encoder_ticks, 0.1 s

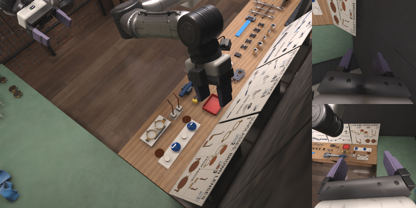R joints 70 22 -38 84 106 -87 134, 569 -49 630, -14 85 -51, 98 21 7, 94. L joints 86 -23 65 107 -83 -86 92, 498 480 600, 23 44 -87, 5 89 46, 55. Torso joints 631. Camera 804 602 1070, -37 -41 -84, -61 78 -11
2839,2298,1614,3008,3260,1060,3576,94,3030,1782,2787,3268,1102,1072,3093,55,631

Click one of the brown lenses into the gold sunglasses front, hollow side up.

2841,2298,1614,3008,3260,1059,3577,94,2932,1778,2724,3238,1143,1046,3076,55,629
